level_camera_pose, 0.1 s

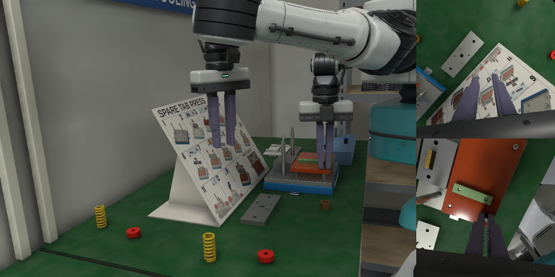R 292 293 930, -1 100 0, 98 1 -20, 7. L 25 192 829, 0 100 0, -89 0 -45, 26. Base. Camera 370, -1 22 98, 100 6 0
R573573483499600500598501480007 L506548457500600500411500455026 B500500500

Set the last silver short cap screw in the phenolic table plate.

R573573483499600500598501480022
